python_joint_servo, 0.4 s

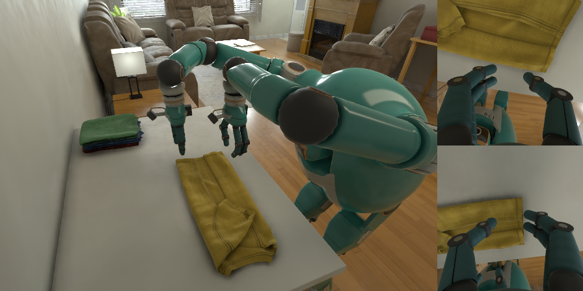R joints 124 66 -80 97 -73 93 -24, 523 -173 97, -4 -1 -100, -14 -99 1, 45, tips 0 -32 146, 12 31 147, -12 31 147. L joints 139 32 -81 101 -70 85 16, 384 -87 107, 4 0 -100, 14 -99 0, 45, tips 0 32 145, 12 -30 147, -12 -31 147. Torso joints 367. Base. Camera 663 508 555, -31 -77 -56, -93 37 0
right.servo_j([2.172, 1.158, -1.404, 1.687, -1.278, 1.624, -0.422])
right.gripper.move(0.045)
right.move_thumb(0.000, -0.032, 0.146)
right.move_index(0.012, 0.031, 0.147)
right.move_middle(-0.012, 0.031, 0.147)
left.servo_j([2.422, 0.554, -1.408, 1.756, -1.227, 1.489, 0.276])
left.gripper.move(0.045)
left.move_thumb(0.000, 0.032, 0.145)
left.move_index(0.012, -0.030, 0.147)
left.move_middle(-0.012, -0.031, 0.147)
torso.move(0.367)
base.move(0.000, 0.000, 0.000)

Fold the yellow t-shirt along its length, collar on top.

right.servo_j([2.157, 1.151, -1.432, 1.703, -1.294, 1.582, -0.470])
right.move_index(0.012, 0.031, 0.146)
left.servo_j([2.405, 0.443, -1.428, 1.657, -1.281, 1.470, 0.197])
left.move_index(0.012, -0.031, 0.147)
